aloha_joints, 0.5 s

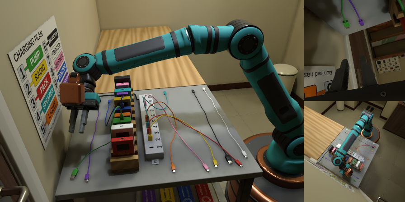R joints 1 29 73 56 74 -94, 974 161 935, 17 79 -59, -98 20 0, 22. Base. Camera 774 773 1399, -6 -85 -53, -99 10 -4
[0.018, 0.504, 1.271, 0.972, 1.299, -1.638, 0.20, 0.000, 0.000, 0.000]

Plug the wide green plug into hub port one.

[0.002, 0.512, 1.299, 0.969, 1.239, -1.636, 0.23, 0.000, 0.000, 0.000]
